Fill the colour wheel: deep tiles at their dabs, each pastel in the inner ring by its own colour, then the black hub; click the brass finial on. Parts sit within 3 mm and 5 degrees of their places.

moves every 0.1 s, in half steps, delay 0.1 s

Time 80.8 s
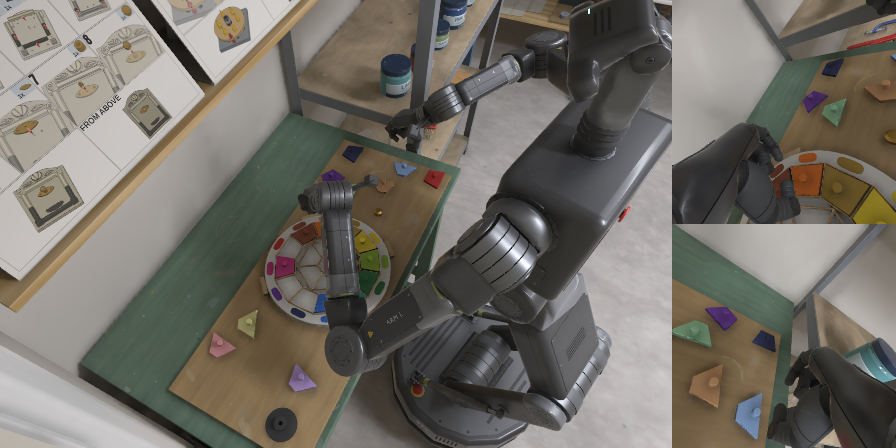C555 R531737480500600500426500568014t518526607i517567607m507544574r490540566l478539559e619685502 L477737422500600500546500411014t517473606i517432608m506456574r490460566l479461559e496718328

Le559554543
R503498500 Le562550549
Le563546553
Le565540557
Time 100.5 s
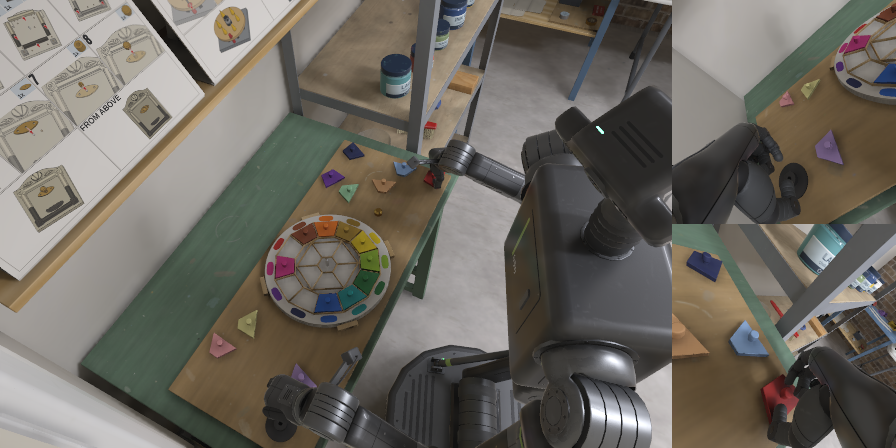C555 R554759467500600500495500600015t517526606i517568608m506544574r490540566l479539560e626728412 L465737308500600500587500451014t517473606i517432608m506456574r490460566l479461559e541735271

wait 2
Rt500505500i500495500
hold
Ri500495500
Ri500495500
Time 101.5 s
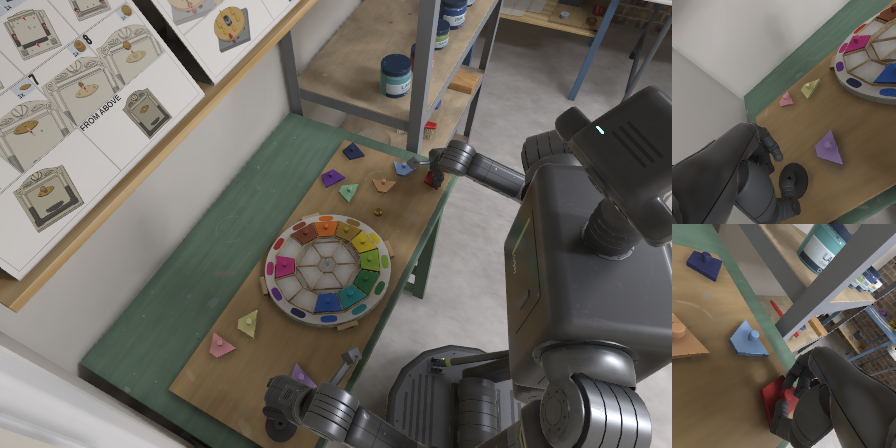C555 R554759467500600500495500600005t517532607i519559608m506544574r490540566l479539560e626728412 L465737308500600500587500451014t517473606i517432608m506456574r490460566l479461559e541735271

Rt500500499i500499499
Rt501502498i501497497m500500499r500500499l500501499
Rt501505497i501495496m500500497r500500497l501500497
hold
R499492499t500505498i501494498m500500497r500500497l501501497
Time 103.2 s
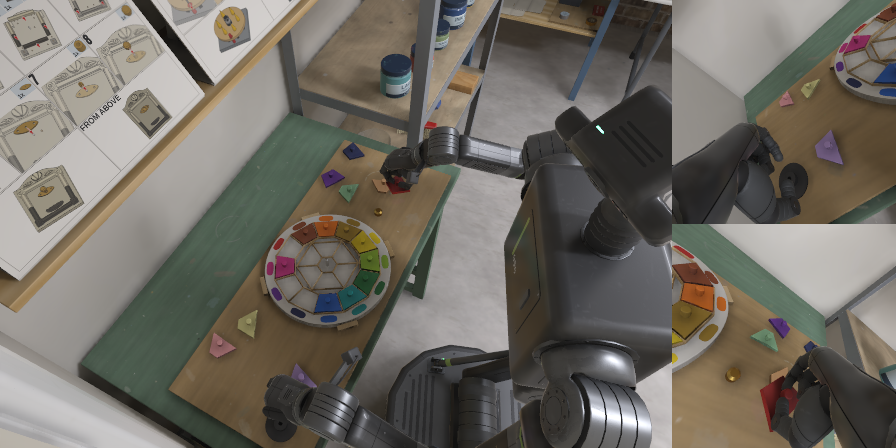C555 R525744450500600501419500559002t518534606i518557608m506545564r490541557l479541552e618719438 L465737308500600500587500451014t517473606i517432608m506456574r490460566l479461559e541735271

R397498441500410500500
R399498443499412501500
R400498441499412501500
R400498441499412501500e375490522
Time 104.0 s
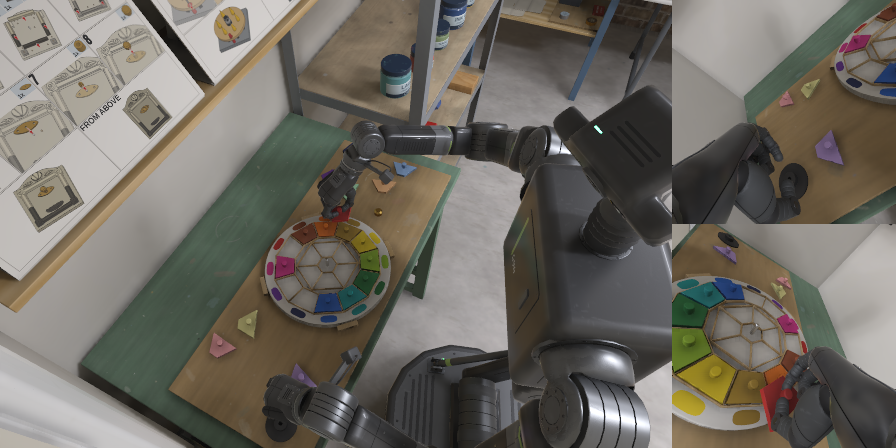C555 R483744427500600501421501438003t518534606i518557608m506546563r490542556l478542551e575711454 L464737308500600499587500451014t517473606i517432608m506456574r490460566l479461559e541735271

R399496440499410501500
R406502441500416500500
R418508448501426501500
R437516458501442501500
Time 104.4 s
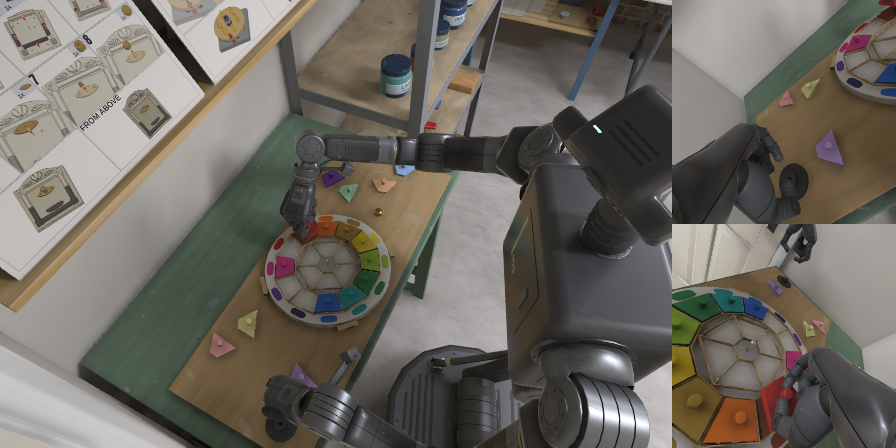C555 R463745415500600500471500404003t518534606i518557608m506546563r490542556l478542551e542706442 L464737308500600500587500451014t517473606i517432608m506456574r490460566l479461559e541735271

R458526474501460501500
R477530486501476501500
R492526494
R499516499
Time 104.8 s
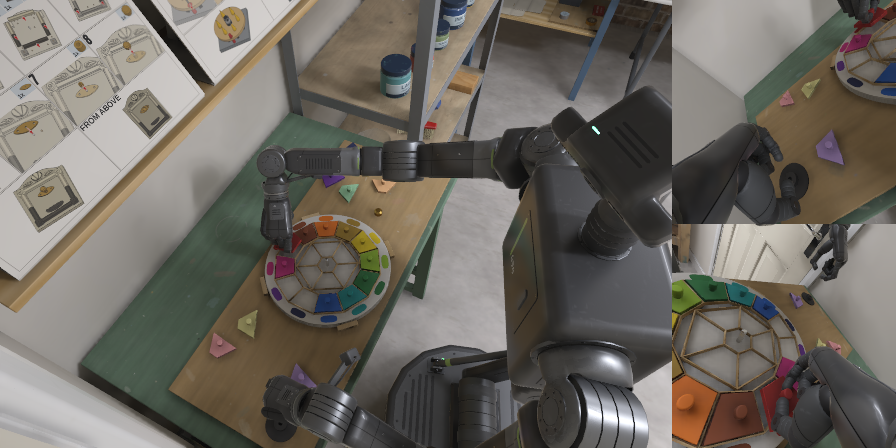C555 R453749409500600500502500400003t518534606i518557608m506546563r490542556l478542551e525697429 L464737308500600500587500451014t517473606i517432608m506456574r490460566l479461559e541735270

hold
R503502500500500500500
hold
hold
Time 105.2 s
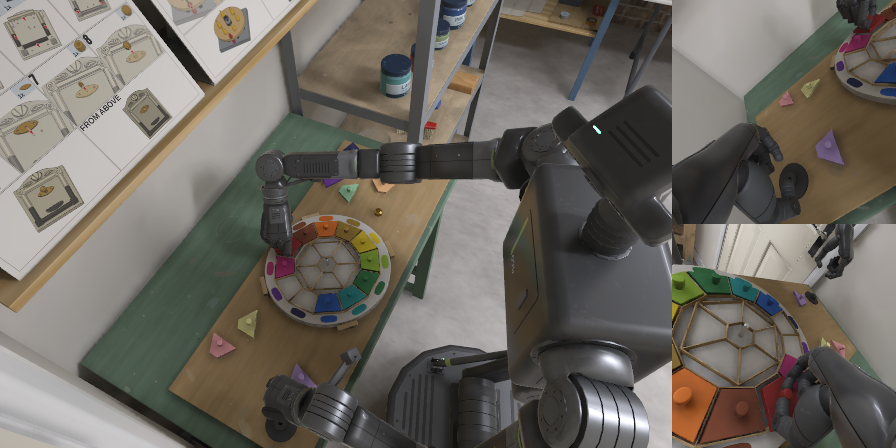C555 R453752409500600501503501400003t518534606i518557608m506546563r490542556l478542551e524697427 L464737308500600500587500451014t517473606i517432608m506456574r490460566l479461559e541735270

hold
hold
R504496501
R506496500
hold
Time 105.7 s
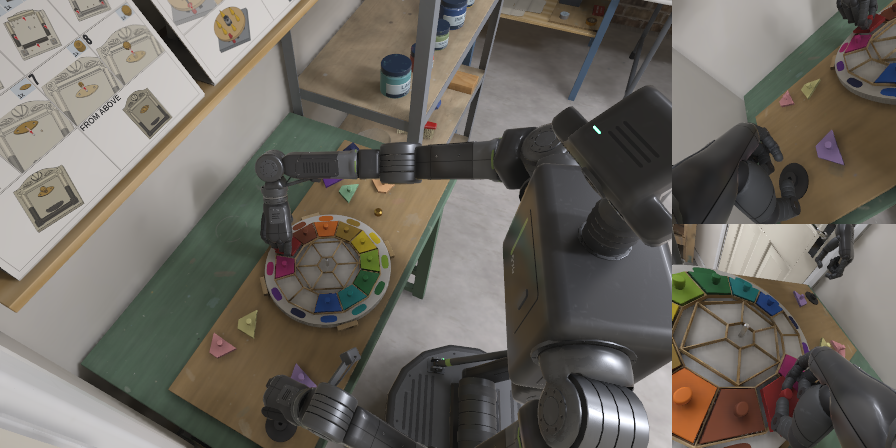C555 R453752409500600501503501400003t518534606i518557608m506546563r490542556l478542551e524697427 L464737308500600500587500451014t517473606i517432608m506456574r490460566l479461559e541735271

hold
hold
R503498497500498500500
R504498496500494500500
R504500496
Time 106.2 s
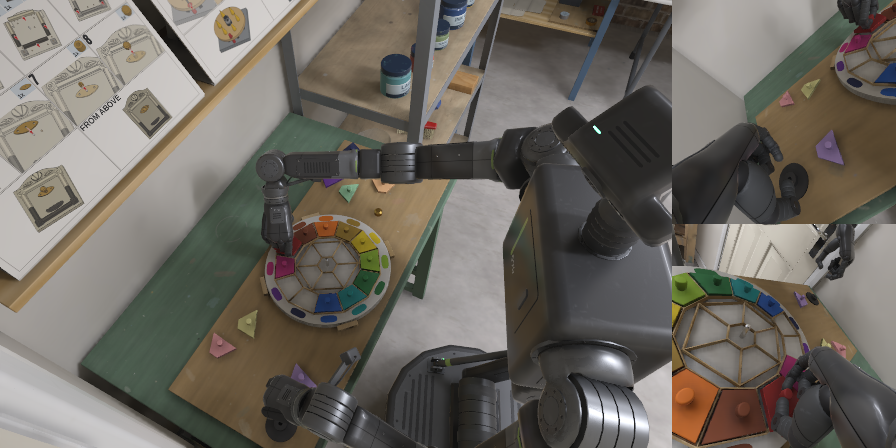C555 R453752409500600500504500400003t518534606i518557608m506546563r490542556l478542551e524698428 L464737308500600500587500451014t517473606i517432608m506456574r490460566l479461559e541735271

R503502497
R504506499
R504508499
R503510500
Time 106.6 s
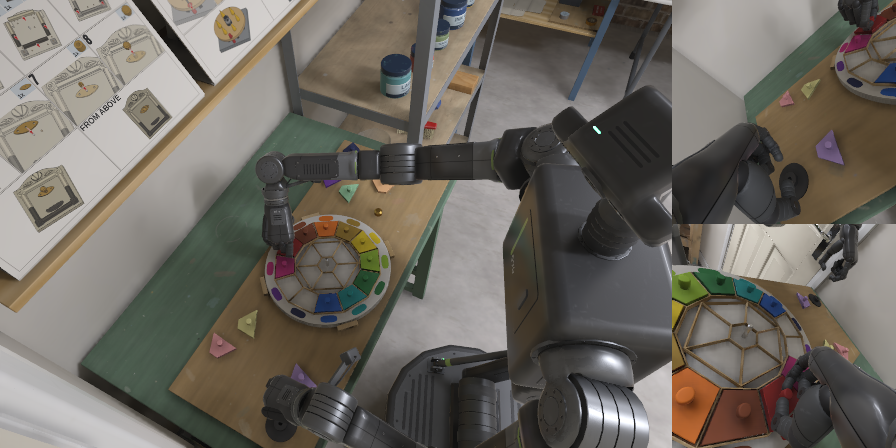C555 R454753408500600500506500400003t518534606i518557608m506546563r490542556l478542551e524698427 L464737308500600500587500451014t517473606i517432608m506456574r490460566l479461559e541735271

R500506500
hold
R501500499
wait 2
Rt500504499i501495498r500501500
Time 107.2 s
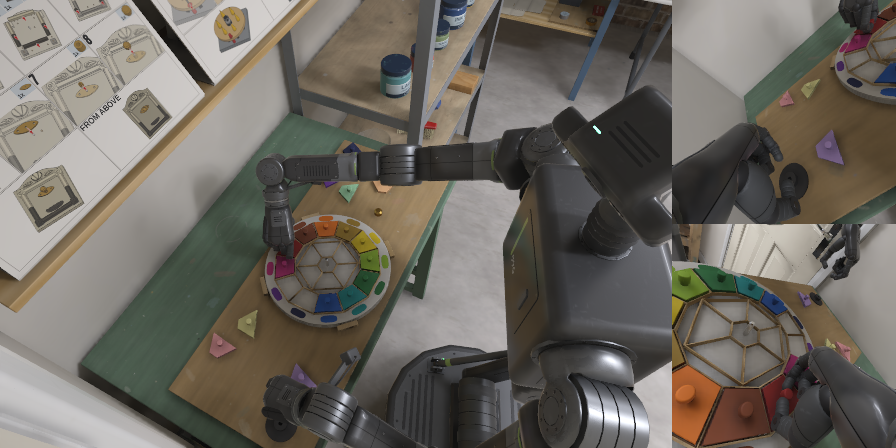C555 R454754408500600500506500400003t517534606i518558608m506546563r490543556l478542551e524698426 L464737308500600500587500451014t517473606i517432608m506456574r490460566l479461559e541735271

Rt500501499i500498499
R503498500t500499500i500501500r500499500
Rt500499500i500501500r500499500
Rt500498500i500502500
Rt500497500i500502500
Rt500494500i499507500m500499502r500500501l500499501
Rt500493501i499510500m500499505r500498503
Rt500497500i499510500m500500506r500499506l500499504
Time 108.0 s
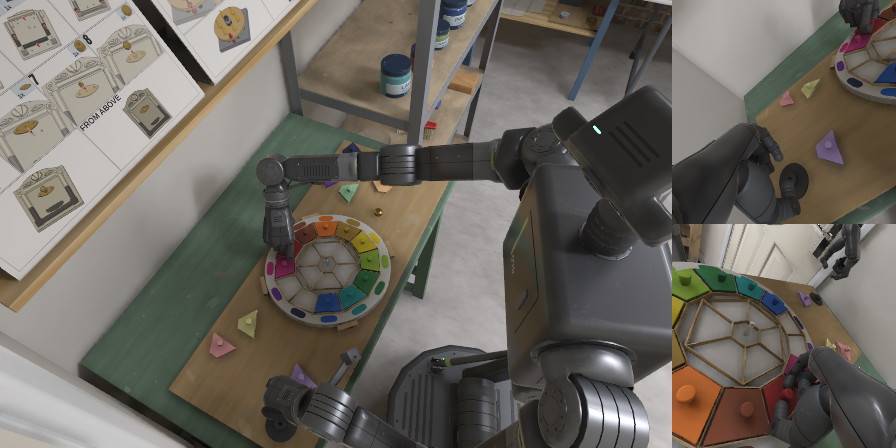C555 R454754408500600500506500400011t517528606i518563608m506545564r490542557l478541551e524698426 L464737308500600500587500451014t517473606i517432608m506456574r490460566l479461559e541735270

Ri499507500m500500506l500499503
R501496499m500500505r500500503l501499506
R501486499m500499505r500500502
R501472499i500499500r500500502l501499504
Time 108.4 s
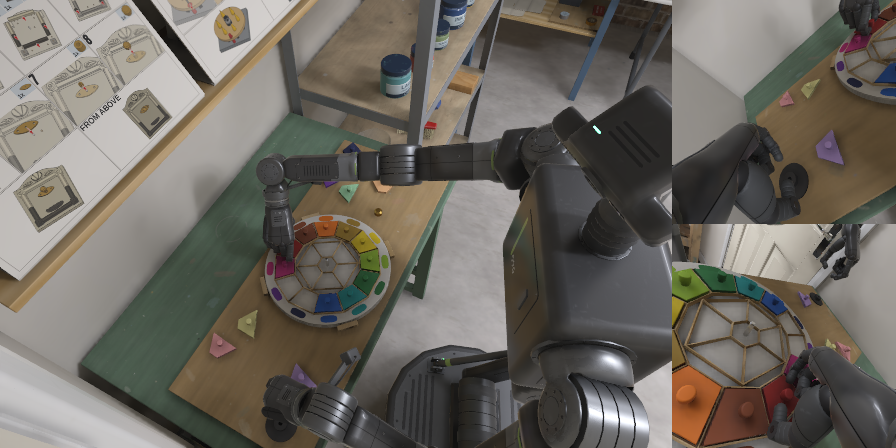C555 R454754408500600500506500400017t517526606i517572607m506544571r490540562l478540556e524698426 L464737308500600500587500451014t517473606i517432608m506456574r490460566l479461559e541735271

R503458500i500497500l500500502
R504452501i501496500r500500502
R508464514500504500500r500500502l500500501
R514482534500510500500
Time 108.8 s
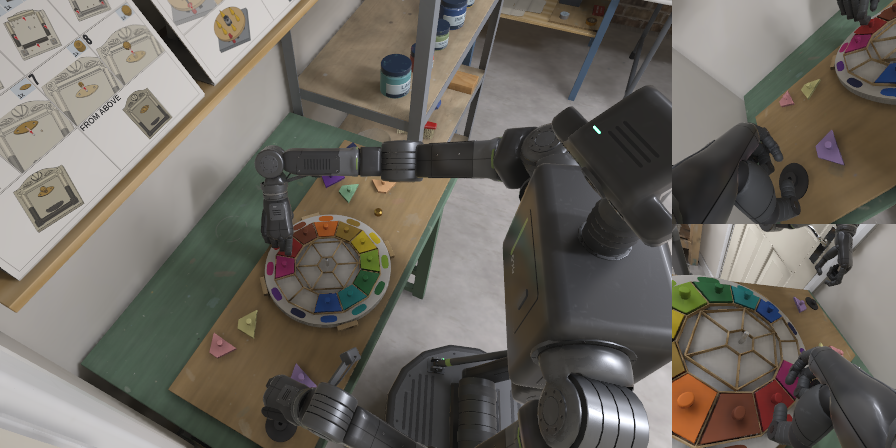C555 R454747409500600501506501400015t517527606i517569608m506544574r490540565l479539559e525697429 L464737308500600500587500451014t517473606i517432608m506456574r490460566l479461559e541735271

R529496567500520500500i500499500
R539498596499528501500
R547500616499532501500
R549498621500534500500
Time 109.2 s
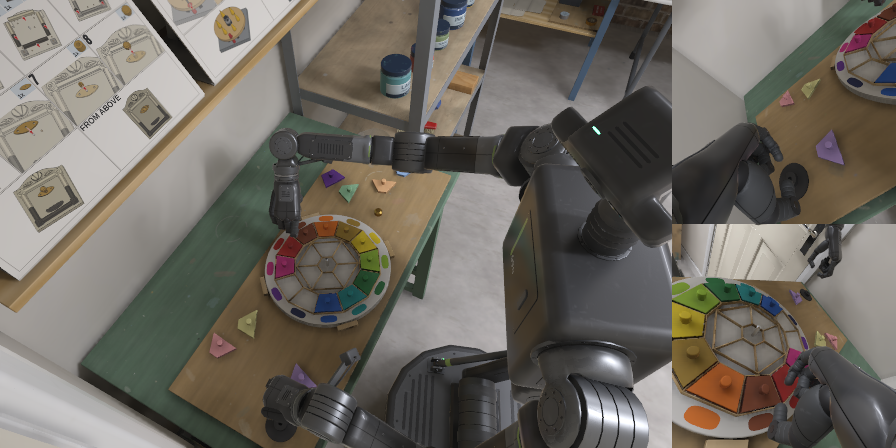C555 R459746423499600500491500400014t517527606i518567608m506544574r490540566l479539560e532699437 L464737308500600500587500451014t517473606i517432608m506456574r490460566l479461559e541735270

R550498619500536500500
R549498621500536500500
R549498621500534500500
R547498619500534500500
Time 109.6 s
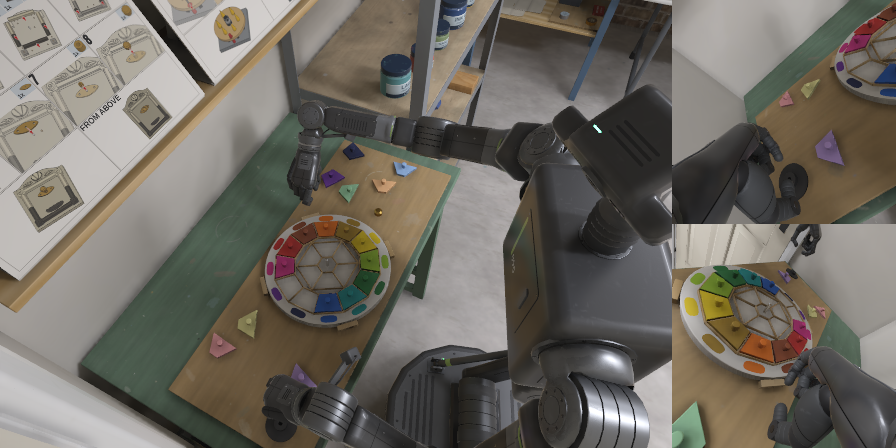C555 R469746447499600500467500406014t517527606i518567608m506544574r490540566l479539560e545700449 L464737308500600500587500451014t517473606i517432608m506456574r490460566l479461559e541735271

R546502609500532500500e544482541
R539510594500528500500
R531520568501520499500
R518528541501512499500
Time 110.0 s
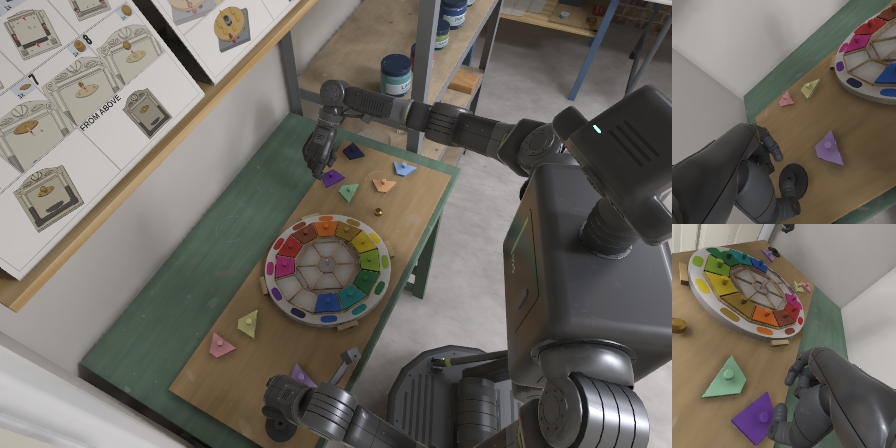C555 R477747469499600500448499414014t517527606i518567608m506544574r490540566l479539560e554697456 L464737308500600500587500451014t517473606i517432608m506456574r490460566l479461559e541735271

R508528517
R501520504
R501510499
hold
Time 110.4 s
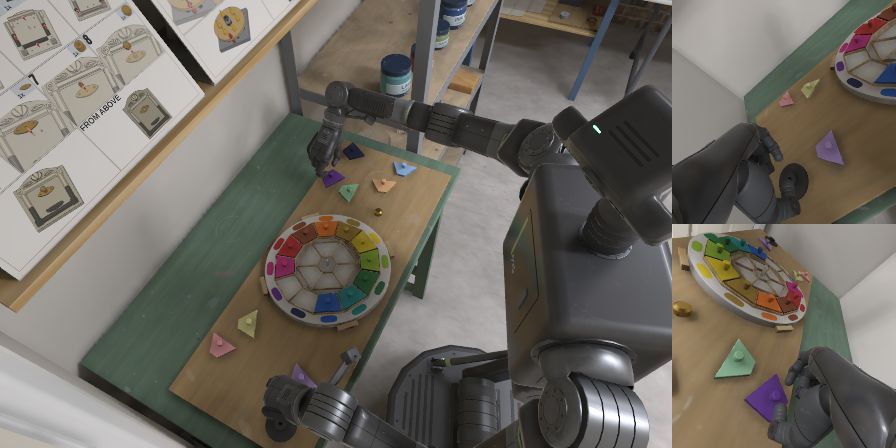C555 R478753472500600500445500416014t517527606i518567608m506544574r490540566l479539560e554697456 L464737308500600500587500451014t517473606i517432608m506456574r490460566l479461559e541735270

R503498497
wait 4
R500496497
hold
hold
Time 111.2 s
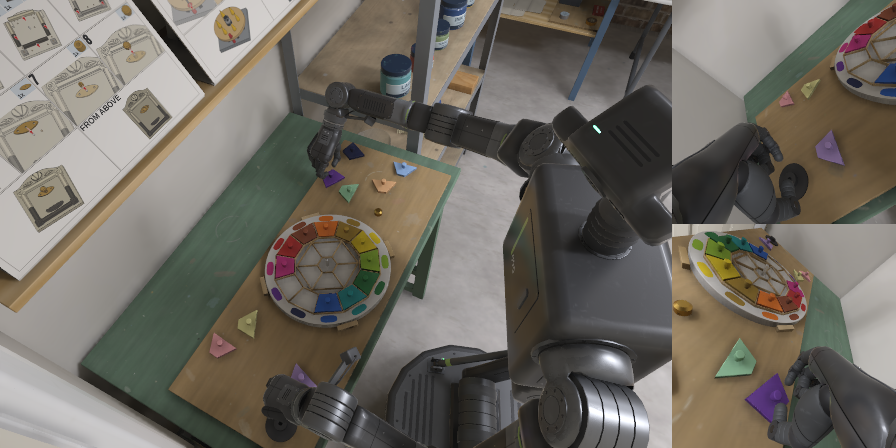C555 R478753472500600500446500416014t517527606i518567608m506544574r490540566l479539560e554698456 L464737308500600500587500451014t517473606i517432608m506456574r490460566l479461559e541735271

hold
R501504496
R501512496
R503520497
R503520497
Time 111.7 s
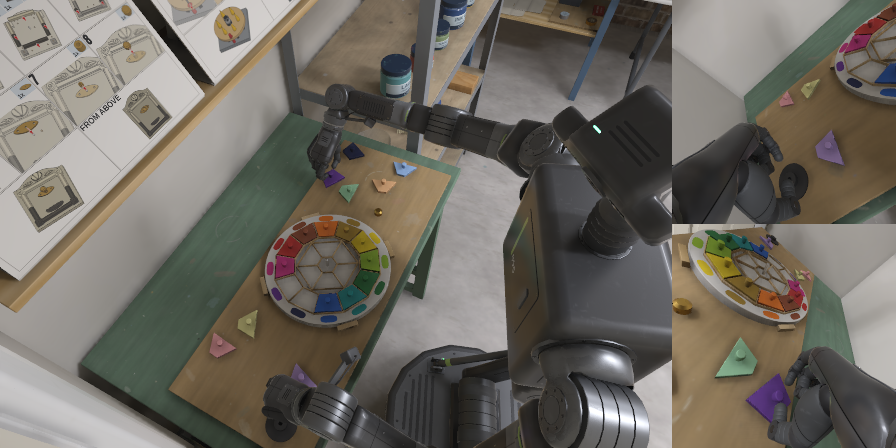C555 R478755472500600500446500416014t517527606i518567608m506544574r490540566l479539560e554698456 L464737308500600500587500451014t517473606i517432608m506456574r490460566l479461559e541735271

R501516499
R501510499
R501504499
hold
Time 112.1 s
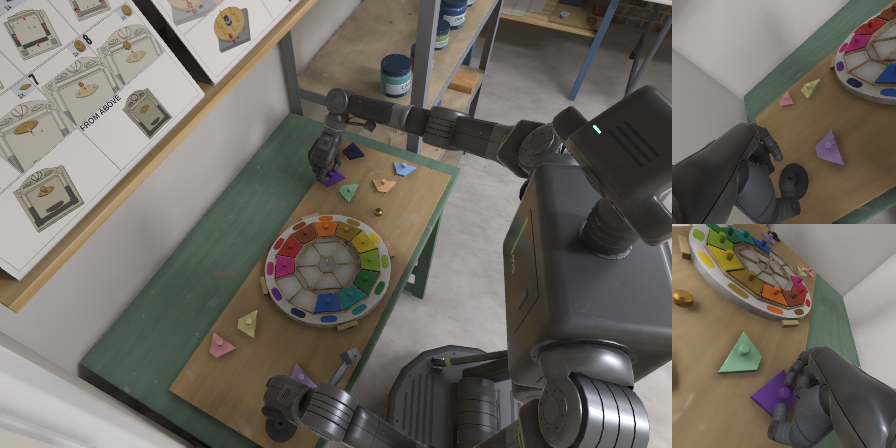C555 R478758472500600500446500416014t517527606i518567608m506544574r490540566l479539560e553699455 L464737308500600500587500451014t517473606i517432608m506456574r490460566l479461559e541735271

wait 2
Rt500504500i500495500
hold
Rt500504500i500495500
Ri501495500
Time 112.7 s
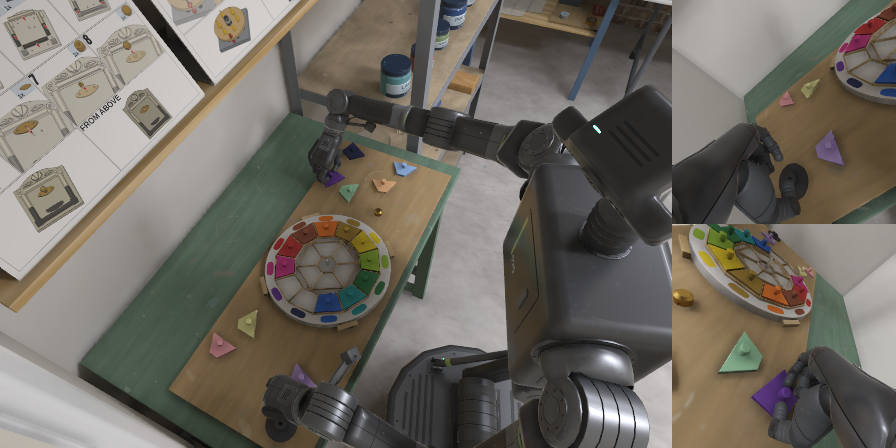C555 R478759472500600500446500416010t517529606i518564608m506544574r490540566l479539560e553699455 L464737308500600500587500451014t517473606i517432608m506456574r490460566l479461559e541735271

Rt500502500i501495500m500500501
Rt500502500i501495500
Rt500503500i500495500
Rt500499500i500499500
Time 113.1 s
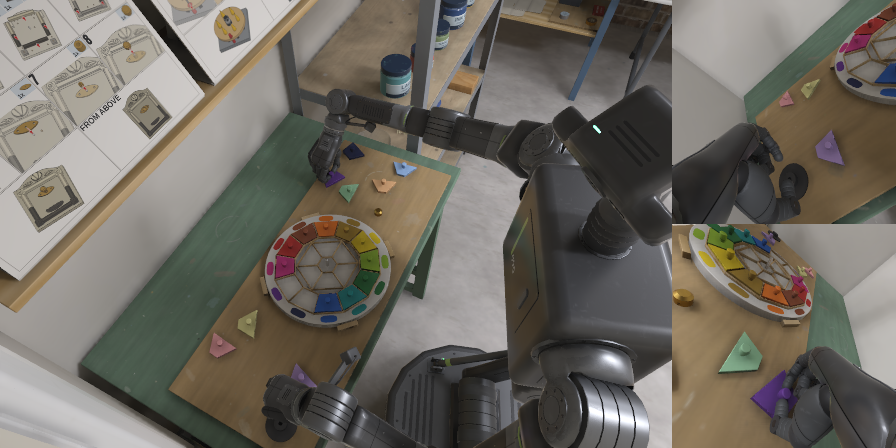C555 R478758472500600500446500416004t517532606i519559608m506544574r490540566l479539560e553699455 L464737308500600500587500451014t517473606i517432608m506456574r490460566l479461559e541735271

Rt500501499i500498498m500500499r500500499l500500499
Rt501504498i501496497m500500497r500500497l500500497
Rt501506497i501495497l501500497
Rm500500497r500500497
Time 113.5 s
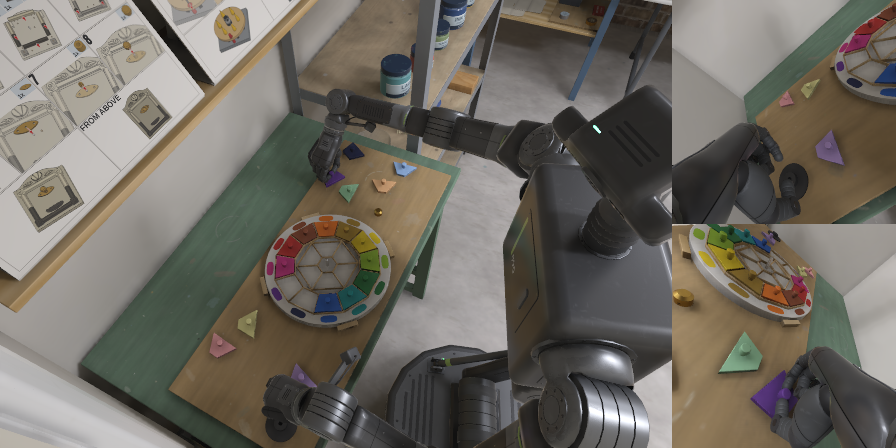C555 R478759472500600500446500416003t518533606i519558607m506544573r490541564l478539558e553699455 L464737308500600500587500451014t517473606i517432608m506456574r490460566l479461559e541735271

R500490497t500506498i501494498m500500497r500500497l501501497
R501478496t500505498m500500497
R499462487501506501500i501493497m500500497r500500497
R495444472500516500500m500500497r499500497l500500498
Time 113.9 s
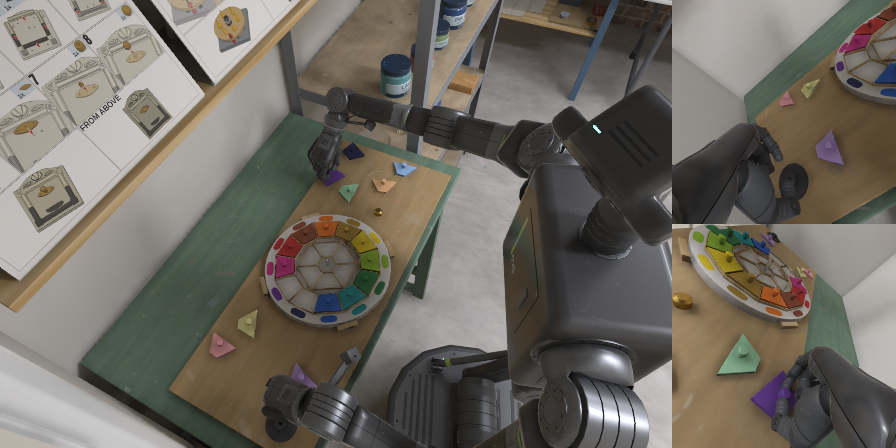C555 R478756472500600500445500416002t517534606i519557608m506544569r491540560l479540555e553699455 L464737308500600500587500451014t517473606i517432608m506456574r490460566l479461559e541735271

R486436443500530500500
R478442409500544500500m500500497r500501498l500500498
R473458381500558500500
R467476364499566501500m500500497r500501498l500501498
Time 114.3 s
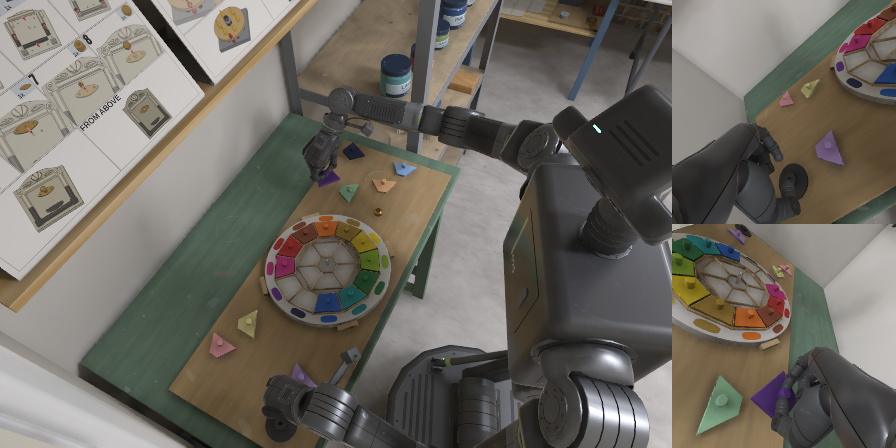C555 R475746459501600501428501431002t518534606i518557608m506544565r490541558l479540553e562701458 L464737308500600500587500451014t517473606i517432608m506456574r490460566l479461559e541735271

R463490354499572501500
R463498351499572501500
R462496350499574501500m500501499r499502499l500501500
R463496351499576501500
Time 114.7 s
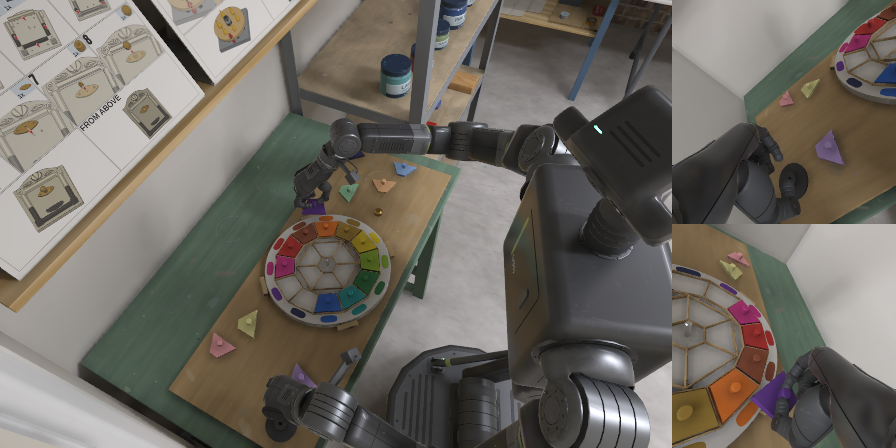C555 R468744432501600501404501472002t518534606i518557608m506544563r490541556l478541551e566709454 L464737308500600500587500451014t517473606i517432608m506456574r490460566l479461559e541735270

R462496353500576503500e429566388
R460498354500574503500
R463500360500572500500
R467508372500566500500
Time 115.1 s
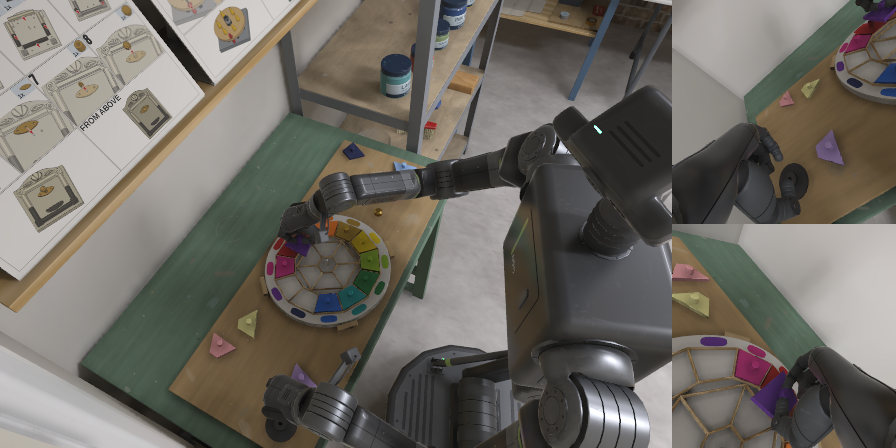C555 R461744406500600500401500516002t518534606i518557608m506545563r489543556l478542551e553721434 L464737308500600500587500451014t517473606i517432608m506456574r490460566l479461559e541735271

R474516397501554499500e436504398
R484526426503538500500e455494437
R490528459501524501500e476494467
R497528483
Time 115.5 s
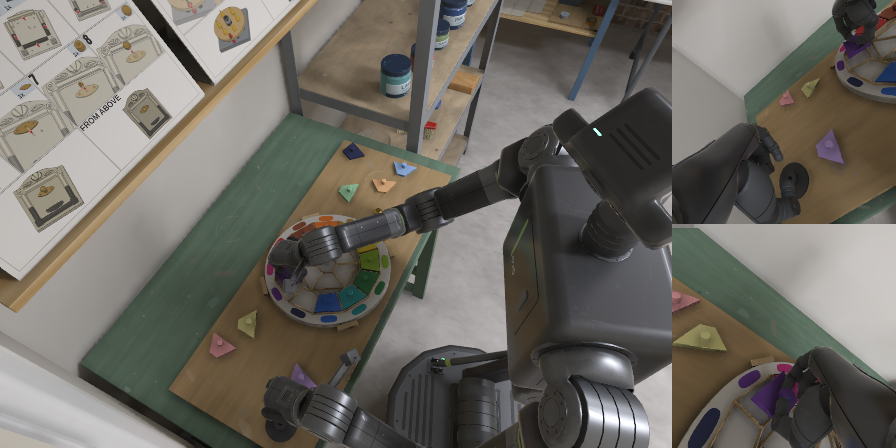C555 R455748384500600501415500553002t518534606i518557608m506545563r489543556l478542551e541723413 L464737307500600500587500451014t517473606i517432608m506456574r490460566l479461559e541735271

R500518497
R503510503
hold
hold
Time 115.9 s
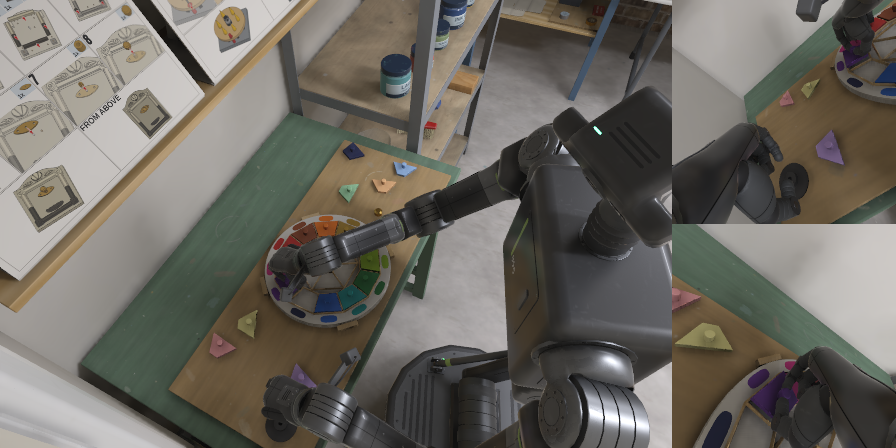C555 R455751382499600500417499555002t518534606i518557608m506545563r489543556l478542551e540723411 L464737308500600500587500451014t517473606i517432608m506456574r490460566l479461559e541735271

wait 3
R503498503
hold
R503498503
hold
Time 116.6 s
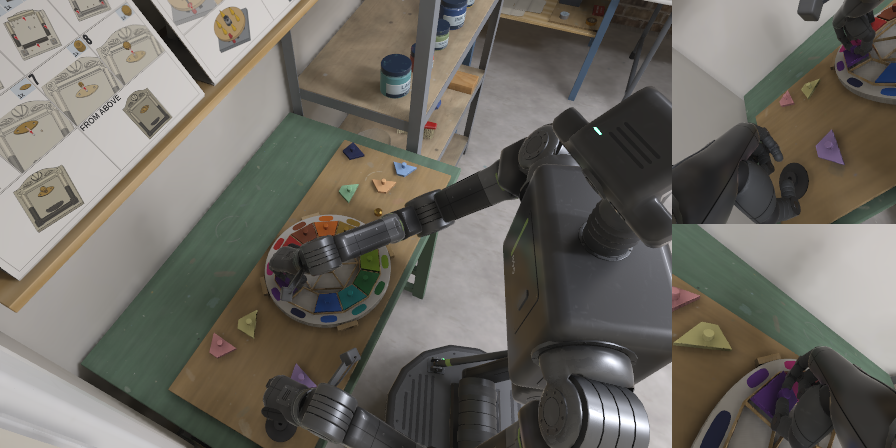C555 R455751383499600500417499555002t518534606i518557608m506545563r489543556l478542551e541724411 L464737308500600500587500451014t517473606i517432608m506456574r490460566l479461559e541735271

hold
R503498500
hold
R503500500
R504504501
R504510501
R503510500
R501508499500498500500
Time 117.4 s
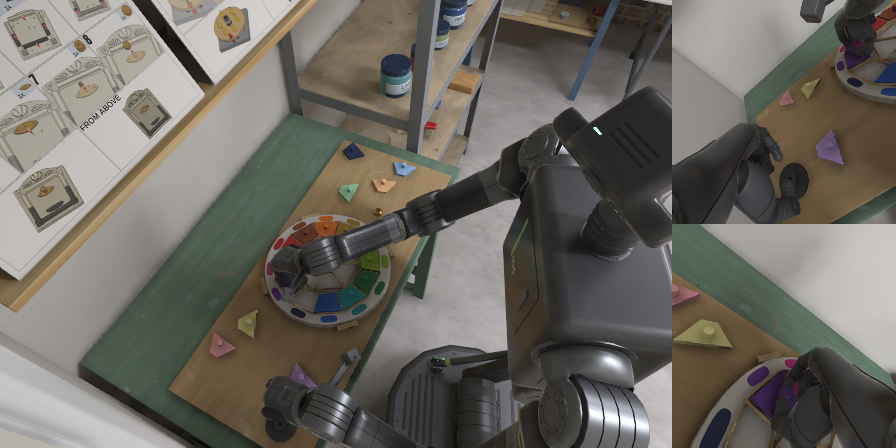C555 R455753383500600500417500555002t518534606i518557608m506545563r489543556l478542551e541724411 L464737308500600500587500451014t517473606i517432608m506456574r490460566l479461559e541735271

R501506501
hold
hold
hold
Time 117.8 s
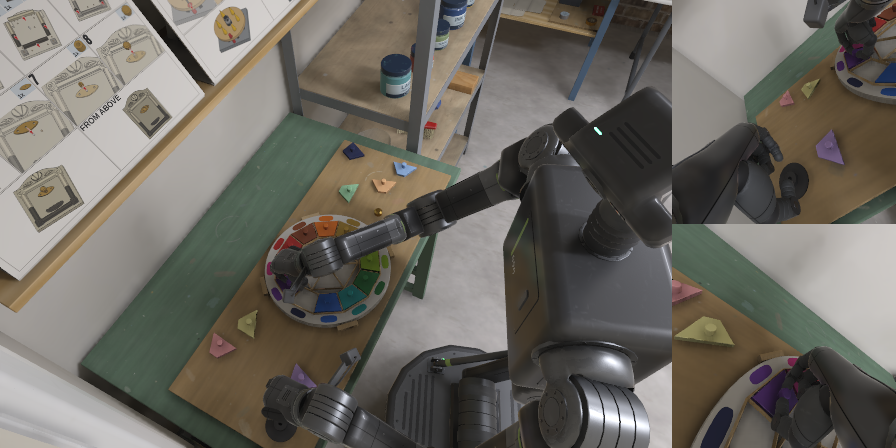C555 R455754383499600500416499554002t518534606i518557608m506545563r489543556l478542551e542724411 L464737308500600500587500451014t517473606i517432608m506456574r490460566l479461559e541735271

Rt500503499i501496498
Rt500501500i500499500
Rt500499500i500501500
Rt500498500i500501500
Rt500497501i500502500
Rt500497501i500502500
Rt500492500i499509500m500499503r500498502l500499502
Rt499493500i498510500m500499506r500499504
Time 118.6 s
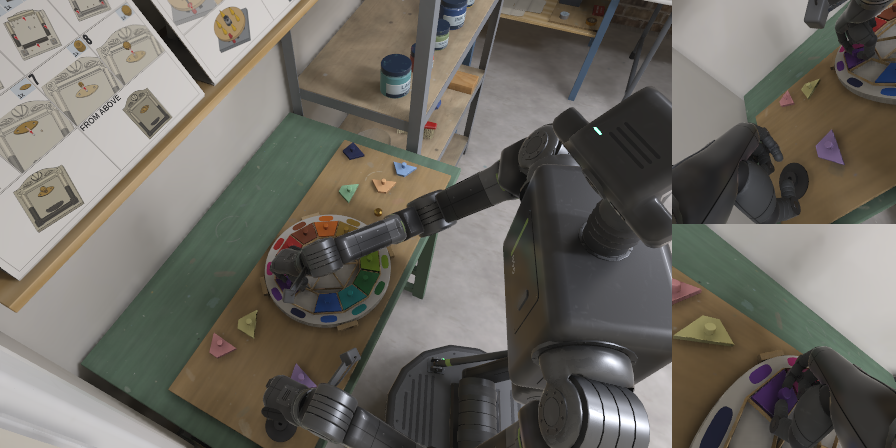C555 R455754383500600500416500554007t518531607i518560608m506545563r489543556l478542551e542724411 L464737308500600500587500451014t517473606i517432608m506456574r490460566l479461559e541735271

Rt499494500i499507500r500498507l501498505
Rt499500500i499503500m500500506l501499504
R501492499t500502500m500500506r500500504l500500503
R501482499r500500502l500500502
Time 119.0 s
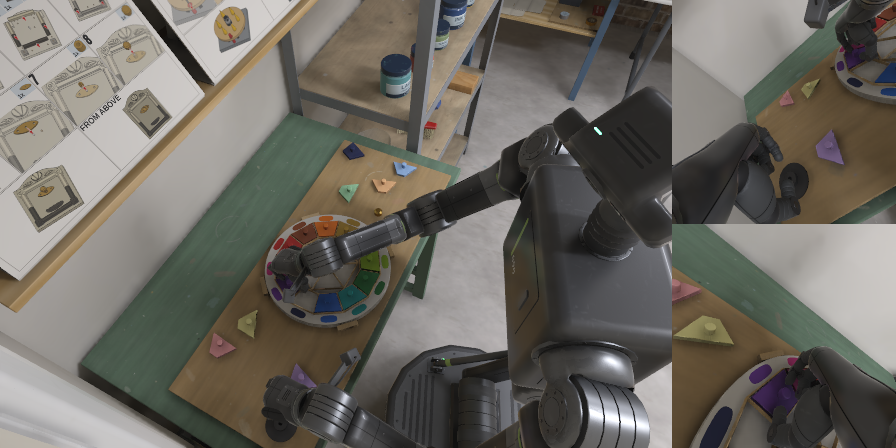C555 R455754383500600500416500554017t517524607i517568608m506544569r490541562l478540556e542724411 L464737308500600500587500451014t517473606i517432608m506456574r490460566l479461559e541735271

R501468499m500500503r500500502
R501456501i500499500l501500502
R504454507500502500500r500500502
R510472524500508500500l501500501
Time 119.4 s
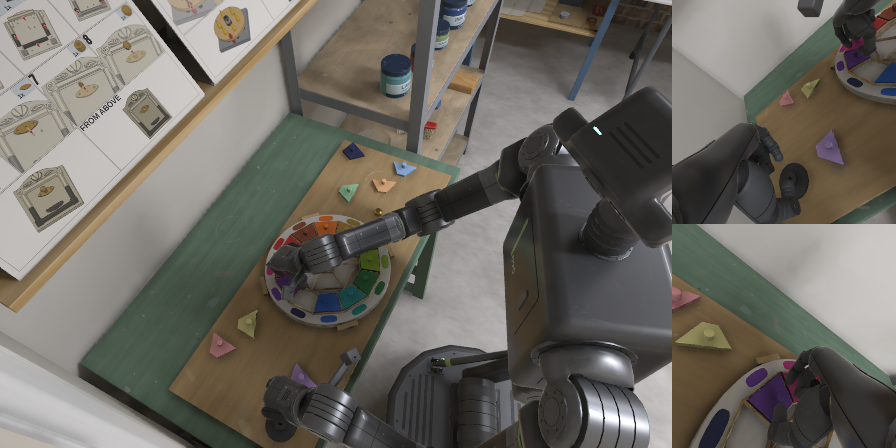C555 R455749383500600500416500554015t517526607i517569608m506544574r490541565l478540558e540723411 L464737308500600500587500451014t517473606i517432608m506456574r490460566l479461559e541735271

R519488551500516500500l500499501
R533498588500526500500
R544498616500534500500e539506557
R548498632500538500500
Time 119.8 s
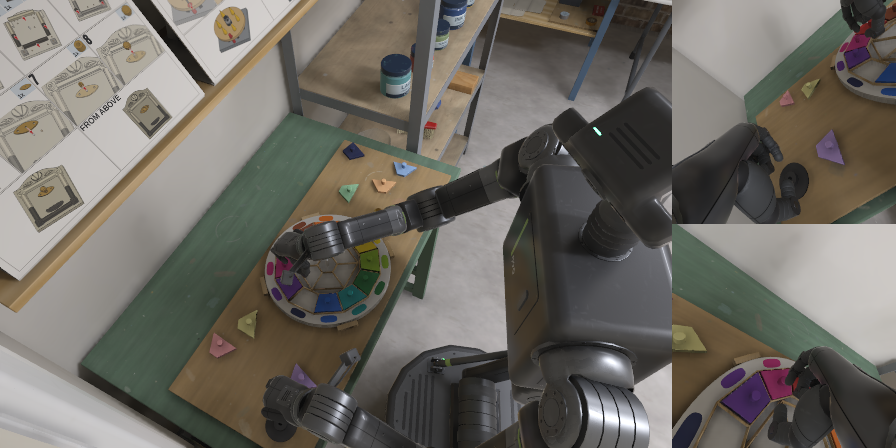C555 R458746392499600500422500563015t517526607i517568608m506543574r490541566l478539559e543724415 L464737308500600500587500451014t517473606i517432608m506456574r490460566l479461559e541735271

R551498638500540500500
R550498639500540500500l501500500
R551498638501540499500
R551498638501540499500e543490553
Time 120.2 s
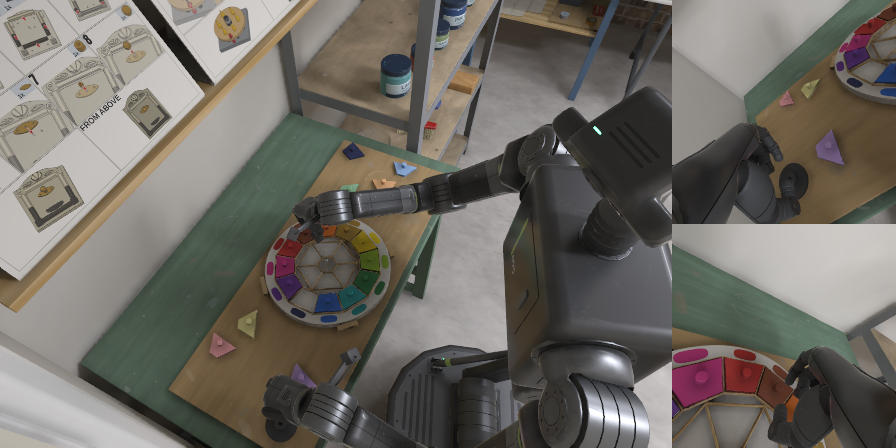C555 R468746419499600500441500581015t517526607i517568608m506543574r490541566l478539560e552724427 L464737308500600500587500451014t517473606i517432608m506456574r490460566l479461559e541735271

R550498636501540499500e542486551
R551498638500542500500e538484547
R550498636500542500500e535484541
R550498636500540500500
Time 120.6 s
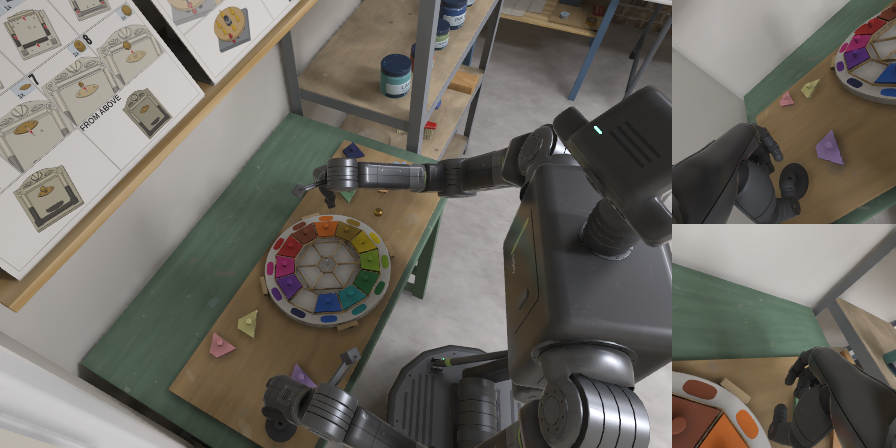C555 R478746446500600500466500594015t517526607i517568608m506543574r490541566l479539560e561722437 L464737308500600500587500451014t517473606i517432608m506456574r490460566l479461559e541735271

R550498636501540499500
R551498638501540499500
R548500632503538500500
R544504619503536500500
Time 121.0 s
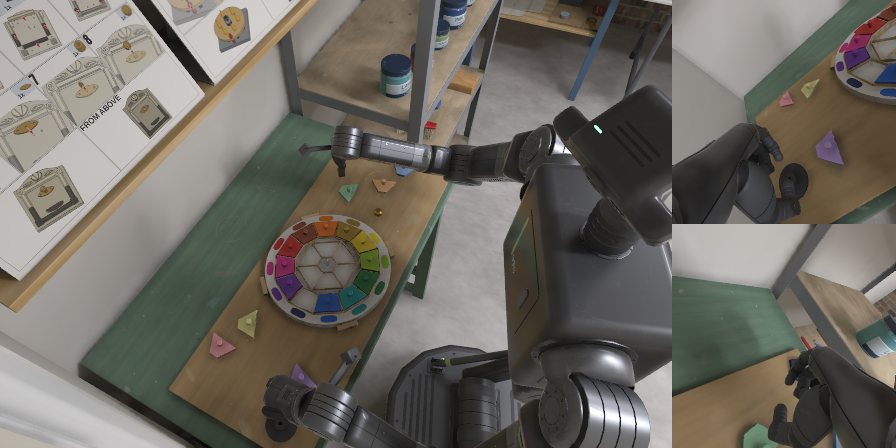C555 R488746474500600499493501600015t517526607i517568608m506543574r490541566l479539560e566719444 L464737308500600500587500451014t517473606i517432608m506456574r490460566l479461559e541735271

R536512596501530499500e503480523
R525522565500520500500
R515528538501512501500
R506526514
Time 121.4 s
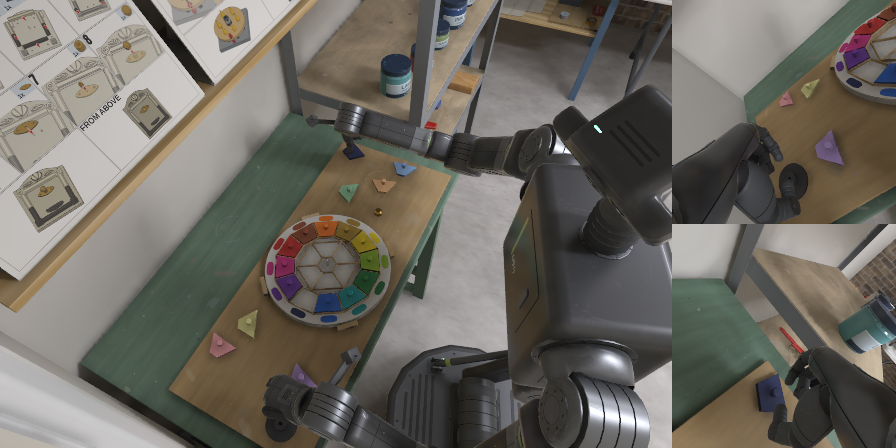C555 R495749494500600499514501599015t517526607i517568608m506543574r490541566l479539560e567715448 L464737308500600500587500451014t517473606i517432608m506456574r490460566l479461559e541735271

R501516501
R500506497
hold
hold
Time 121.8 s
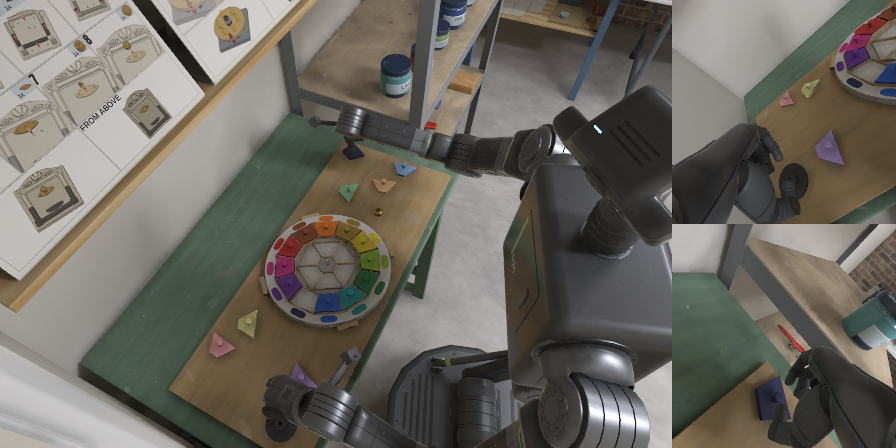C555 R496753496500600500516500599015t517526607i517568608m506543574r490541566l479539560e567716448 L464737308500600500587500451014t517473606i517432608m506456574r490460566l479461559e541735271

hold
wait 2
R500496494
hold
hold
